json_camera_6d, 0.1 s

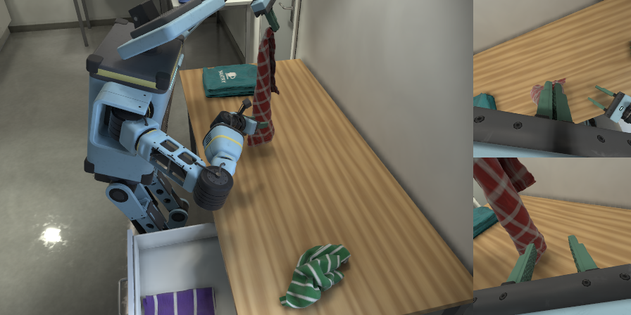R 83 -135 1477, 61 -12 78, 75 39 -53, 52. L 140 -474 1410, 46 69 55, -35 71 -61, 3. Base. Camera 1893, 0 -77 -64
{"right": {"position": [0.083, -0.135, 1.477], "rotation": [0.245, -0.913, -0.327, 0.751, 0.392, -0.532], "gripper": 0.052}, "left": {"position": [0.140, -0.474, 1.410], "rotation": [0.815, -0.087, -0.573, -0.350, 0.715, -0.606], "gripper": 0.003}, "base": [0.000, 0.000, 0.000]}

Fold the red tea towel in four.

{"right": {"position": [0.082, -0.140, 1.480], "rotation": [0.185, -0.889, -0.419, 0.772, 0.395, -0.498], "gripper": 0.052}, "left": {"position": [0.137, -0.461, 1.385], "rotation": [0.773, -0.013, -0.635, -0.433, 0.721, -0.541], "gripper": 0.004}, "base": [0.000, 0.000, 0.000]}
